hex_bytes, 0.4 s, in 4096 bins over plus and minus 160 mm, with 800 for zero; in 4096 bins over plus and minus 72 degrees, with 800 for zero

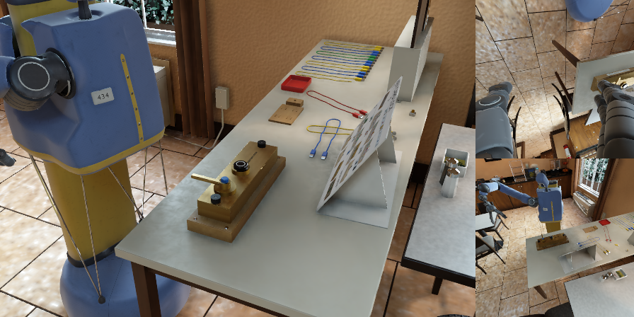R -535 527 761, 42 91 5, 52 -28 81, 152, tips 0 -92 177, 15 90 178, -15 90 178. Base. Camera 816, -1 52 85, 100 1 0

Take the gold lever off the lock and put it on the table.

80DA668F57D07A279D000800800800800800800800800800800800800
